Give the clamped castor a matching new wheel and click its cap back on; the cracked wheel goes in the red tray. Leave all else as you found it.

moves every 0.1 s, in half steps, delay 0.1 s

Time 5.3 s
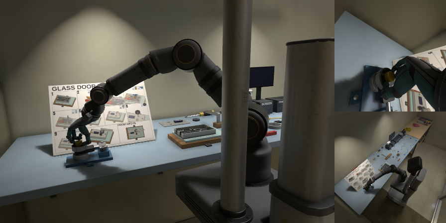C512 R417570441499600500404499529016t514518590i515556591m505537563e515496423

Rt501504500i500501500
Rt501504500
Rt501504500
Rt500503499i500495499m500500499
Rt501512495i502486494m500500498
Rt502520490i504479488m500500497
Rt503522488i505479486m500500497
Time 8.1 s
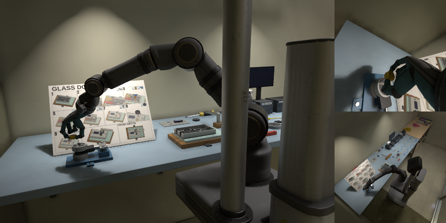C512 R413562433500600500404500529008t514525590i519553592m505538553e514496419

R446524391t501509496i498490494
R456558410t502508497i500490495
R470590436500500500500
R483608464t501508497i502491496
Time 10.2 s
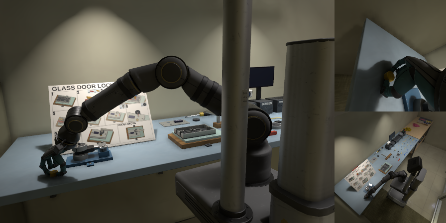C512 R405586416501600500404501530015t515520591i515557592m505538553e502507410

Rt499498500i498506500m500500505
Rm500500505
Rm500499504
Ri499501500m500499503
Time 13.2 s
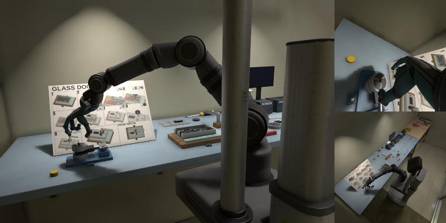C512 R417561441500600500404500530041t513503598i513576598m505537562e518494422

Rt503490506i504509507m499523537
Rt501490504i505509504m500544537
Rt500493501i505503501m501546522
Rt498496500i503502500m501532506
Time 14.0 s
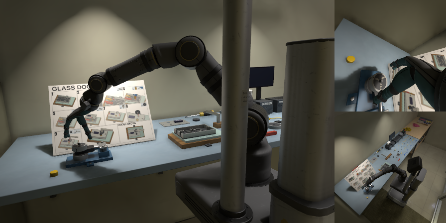C512 R417561441500600500404500530081t513490603i520589604m505589606e518494422

R500528500498500499500t500508501i500493501
R500540500t500506501i500495500m500496500
R499546502t500505500i500496500m500496500
R499542502t500504500i500496500m500496500
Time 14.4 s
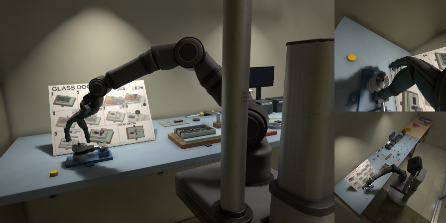C512 R417565441500600499404500530070t513499605i520579606m505583606e516495422

R500532500t500503500i500496500m500496500
R502520501t500504500i500496500m500496500
R502512501t500504500i500496500m500496500
Ri500496500m500496500
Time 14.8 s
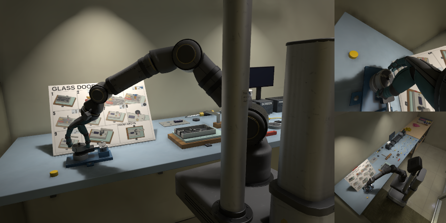C512 R417569441500600499404500530062t513503605i520575606m505579606e515496423

Rt500504500i500496500m500495500
R500502500t500504500i500496500m500495500
Rt500504500i500496500m500495500
Rt500504500i500496500m500495500
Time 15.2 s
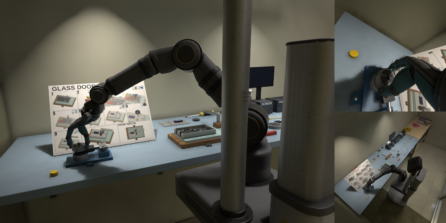C512 R417570441500600499404500530052t513507605i520570606m505573606e515496423

Rt500499500i500499500m500495500
Ri500501500m500495500
Rm500494500
Rt500502500i500499500m500499500
Rt500507500i500496500m500497499
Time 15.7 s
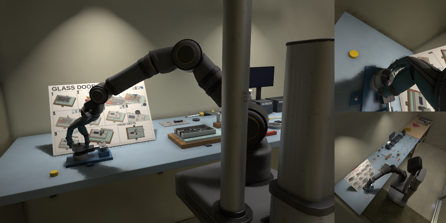C512 R417570441500600499404500530050t513507605i520570606m505568606e515496423

Rt500512499i500494499m500495498
Rt501512499i500494499m500494498
Rt501512498i500493499m500492498
Rt501512499
hold
R500500500
R500490500
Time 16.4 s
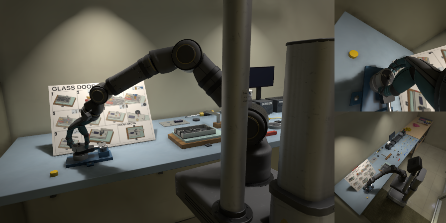C512 R417570441500600499404500530046t513509604i520568605m505567605e515496423

R500478500
R500460500
R504450501
R516440510
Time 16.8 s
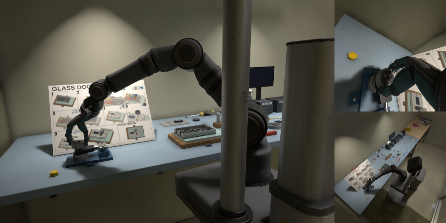C512 R417566441500600499405500530046t513509605i520567605m505567605e516496423

R535436521
R567448544
R597464561501500498500
R618480575501502498500
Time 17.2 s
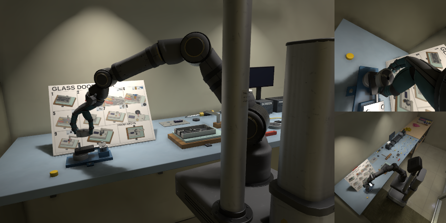C512 R423556445500600499404500530046t513509605i520567605m505567605e521491423

R628490581
R631496584
R631500584500502500500
R631500584
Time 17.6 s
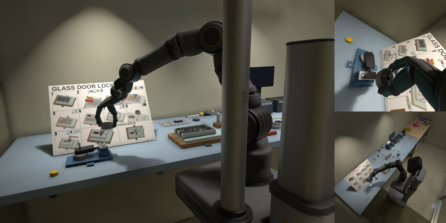C512 R443554457500600500405500530046t513509605i520567605m505567605e535485423

R631500584500502500500
R631500584501502498500
R631500584501502498500
R631500584501502498500
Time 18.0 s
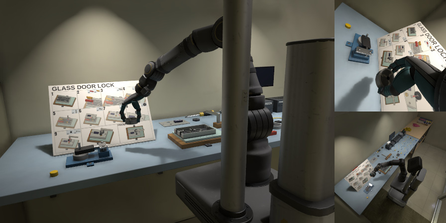C512 R463554471500600500405500532046t513509605i520567605m505567605e546481419

R631500584
R631498586500502500500
R628496587500502500500
R616490595
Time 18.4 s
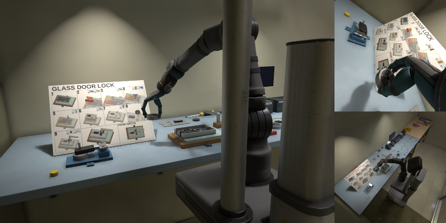C512 R484553484500600500406500533046t513509605i520567605m505567605e550480417

R604482606501502498500
R575468621
R547456630t502513499i498494500m500494500
R514446631500502500500
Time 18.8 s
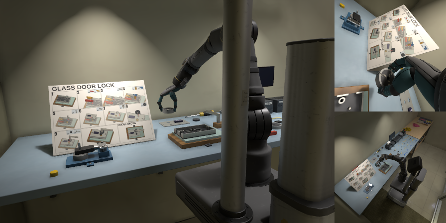C512 R500549503500600500406500533046t513509605i520567605m505567605e552483427

R491444624
R480450603
R480462580
R485476548
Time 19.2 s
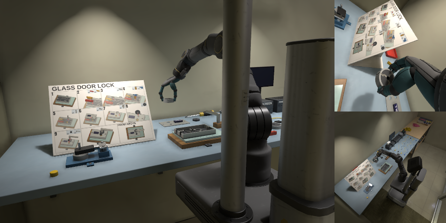C512 R498541519500600499406501534046t514509605i519568606m505567606e551488439

R493488525
Rt499513499i500493499m500494498
hold
hold
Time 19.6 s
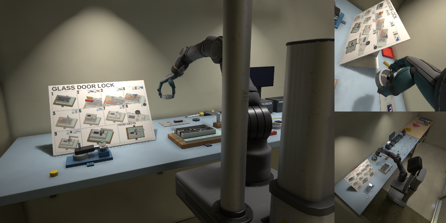C512 R497539524500600500406500534046t514509605i520567605m505567606e549492444

hold
R500506500
R500520500e499516497
R500538500e499534497
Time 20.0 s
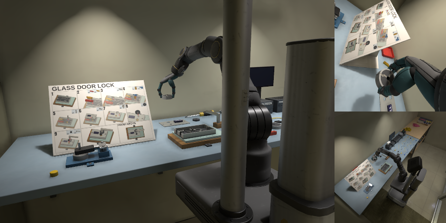C512 R497539524500600500406500534046t513509605i520567605m505567605e549492444

R500556500e499548497
R498566499e501554498
R498564499e501554498
R498562499e501554498
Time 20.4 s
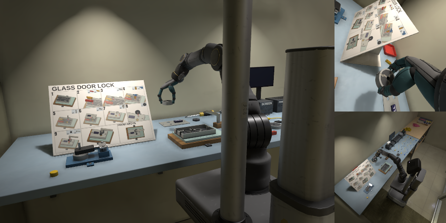C512 R497548524500600500406500534046t513509605i520567605m505567605e549500444

R500554500e501554498
R500542500e501554498
hold
R500512500
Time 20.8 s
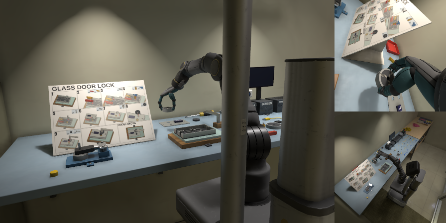C512 R497556524500600500406500534046t513509605i520567605m505567605e549508444

hold
hold
hold
B506497500
B519491500
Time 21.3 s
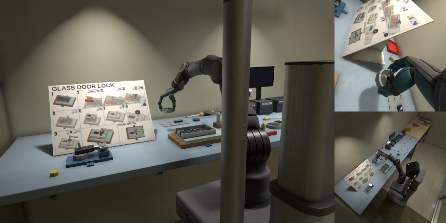C512 R497556524500600500406500534046t513509605i520567605m505567605e549509445

B534484500
B543480500
B545479499
B539481499
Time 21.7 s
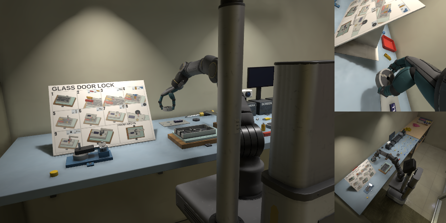C512 R497556537500600500406500534046t513509605i520567605m505567605e549509458

B528487500
hold
hold
hold
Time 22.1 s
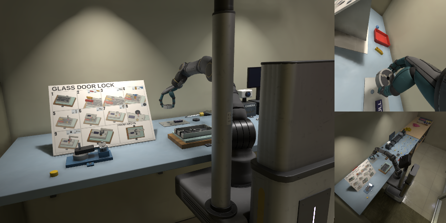C512 R497556552500600500406500534046t513509605i520567605m505567605e549509471

hold
hold
hold
R487504500503494503500
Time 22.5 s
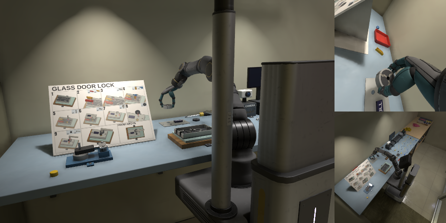C512 R497556550500600500406500534046t513509605i520567605m505567605e549509471

R472504501507488509500
R451506499514478516500
R436508500518472519500
R425510501522468523500
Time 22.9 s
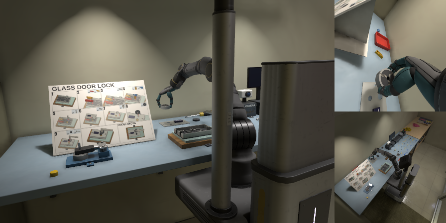C512 R493556551495600504404494527046t513509605i520567605m505567605e549510471

R419510500521466525500
R419510500523464525500
R417510500523464525500
R419512500523464525500
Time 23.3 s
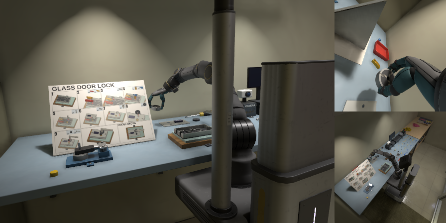C512 R480557551481597513402480507046t513509605i520567605m505567605e548513475

R419512500523464525500
R419512500522464527500
R417514495521466525500
R404518489515472523500
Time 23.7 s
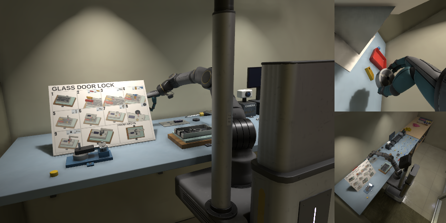C512 R466559551465591519407467485046t513509605i520567605m505567605e547519481

R392522482510478519500
R384524475507484515500
R379528471505486515500
R378530466504488512500
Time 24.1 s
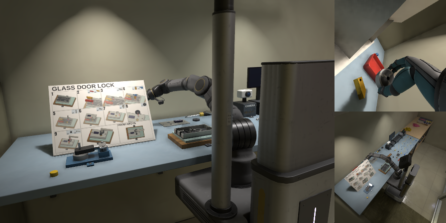C512 R449562549453586520413459472046t513509605i520567605m505567605e540528486

R383532464504488512500
R400530466
R419528471
R441524476
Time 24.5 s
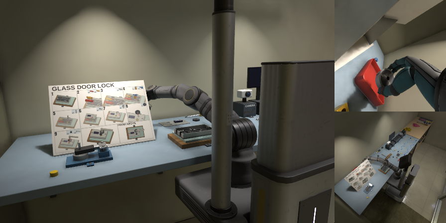C512 R430566543447583518418455466046t513509605i520567605m505567605e526540486

R457520482
R474514489
R487508495
hold
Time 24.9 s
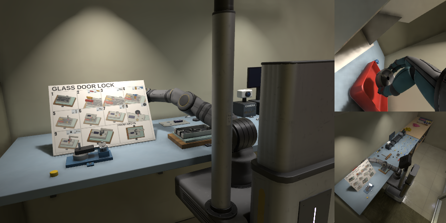C512 R425569540447583518418455465046t513509605i520567605m505567605e522544485

hold
hold
hold
R494514498
R489528496
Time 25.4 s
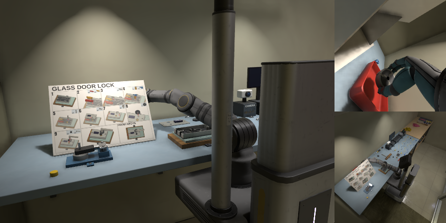C512 R424569540447583518418455465046t513509605i520567605m505567605e521545485

R485538495
R483542494
R485536495499500502500
R489530494
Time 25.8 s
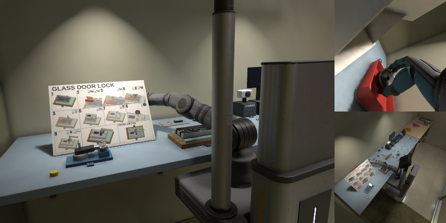C512 R422574540447583518418455465046t513509605i520567605m505567605e520547485

hold
hold
R500504500
hold
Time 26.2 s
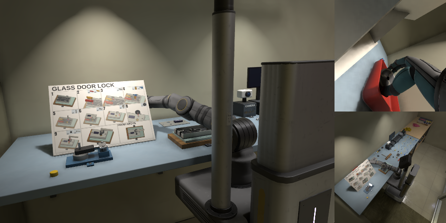C512 R421577539446582518418454466046t513509605i520567605m505567605e520548485

hold
Rt501507500i500497500m500497500
Rt499500500i500499500m500499500
Rt500499500i500501500m500501500
Rt500499500i500502500m500502500
Rt500499500i500503500m500503500
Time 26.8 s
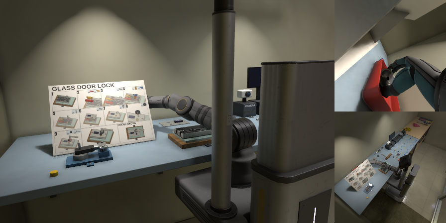C512 R421577539446582518418454466049t513506605i520568605m505568606e520548485

Rt500498500i500503500m500503500
Rt500495500i500506500m500506500
Rt500497500
hold
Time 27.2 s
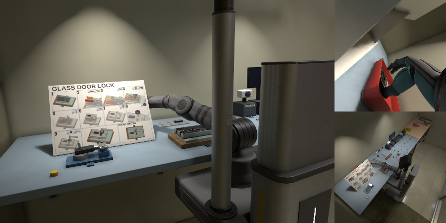C512 R421577539446582518418454466056t512504605i520573606m505573606e520548485

hold
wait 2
R502484501
R509464505
R531442513
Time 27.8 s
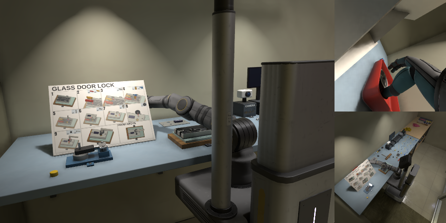C512 R421577539446582518418454466059t512503605i520575605m505575606e520548485

R556432522501500498500
R586440531499504497500t500501500
R610450538498512495500
R627464538496522494500
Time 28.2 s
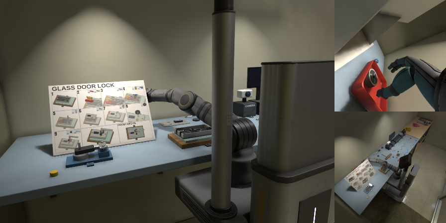C512 R428567542447583519418455466059t512503605i520575605m505575606e524542486

R636470536496532492500
R641474534495536490500
R640476532495538490500
R629478526494538487500
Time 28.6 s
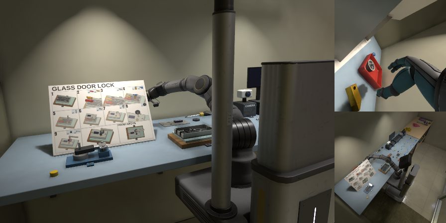C512 R448561548452585524412457479059t512504605i520575605m505575606e541525484

R615480518493540489500
R598480510494542487500
R591480507494546487500
R587478506494548487500
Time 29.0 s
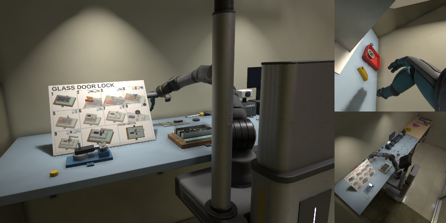C512 R468557552463588531408462500059t513504605i520575605m505575606e551513476

R587476506494548487500
R590474505494548487500
R588474504494548487500
R589474502494548487500
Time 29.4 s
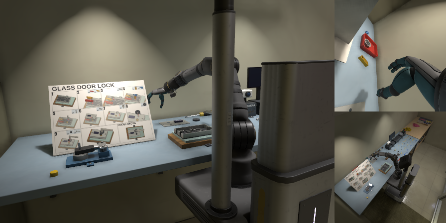C512 R482554553478591535408468525059t513504605i520575605m505575606e553505465

R590474505494550487500
R590474505494550487500
R590474505494550487500
R590474505494548487500
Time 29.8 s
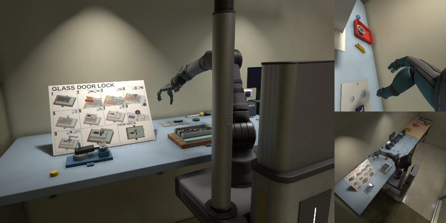C512 R496549554494593536417476549059t513504605i520575605m505575606e552500455

R588474504494548487500
R586476504494548487500
R582478502494550487500
R583480500496550488500
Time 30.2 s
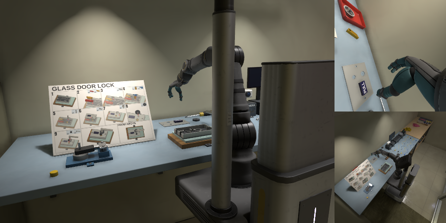C512 R511545554509594532431483570059t513504605i520575605m505575606e552498449

R584480498496550488500
R584480497496550488500
R583482494494550487500
R581484493494550487500
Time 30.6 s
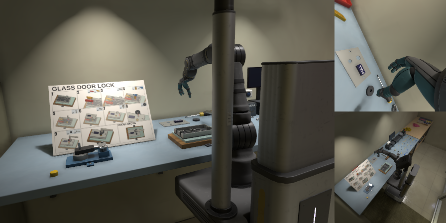C512 R524542554523594525451489586059t513504605i520575605m505575606e552498446

R579486493494550487500
R579486493494550487500
R577486492494548487500
R577486492494548487500
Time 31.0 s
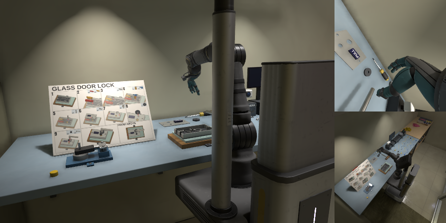C512 R538539553535593514475494597059t513504605i520575605m505575606e552497446

R577486492494548487500
R573488492494546487500
R566490494495542490500
R553492494496534492500
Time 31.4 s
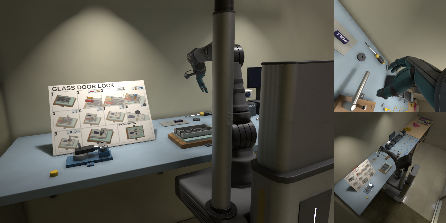C512 R550537551543590501501499600059t513504605i520575605m505575606e552498448

R538496495496524494500
R524498498498514495500
hold
hold
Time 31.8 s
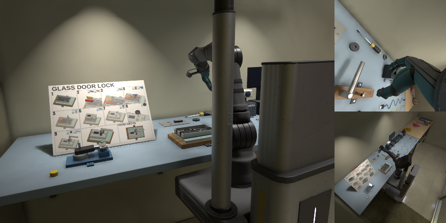C512 R557535550545589492516500599059t513504605i520575605m505575606e551499451

hold
hold
hold
B500493500
B499481500
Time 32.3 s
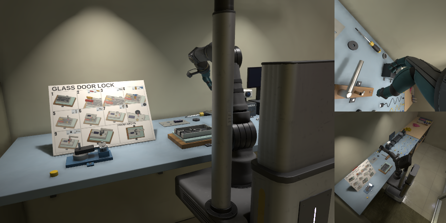C512 R558535550546588492517500599059t513504605i520575605m505575606e551499451

B498467500
B498455500
B498446500
B497440500
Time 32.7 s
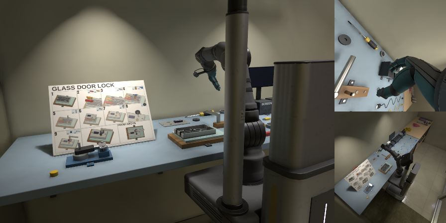C512 R569535554546588492517500599059t513504605i520575605m505575606e563499456

B497437500
B497437500
R500502500 B498441500
B498449500
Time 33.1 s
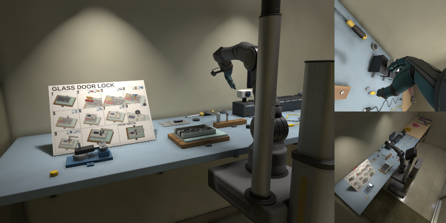C512 R594535564546588492517500599059t513504605i520575605m505575606e587499466

B498459500
B498470500
B499483500
hold
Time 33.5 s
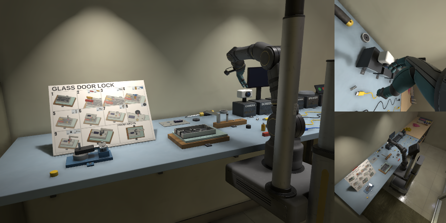C512 R611535571546588492517500599059t513504605i520575605m505575606e604499472

hold
hold
hold
hold
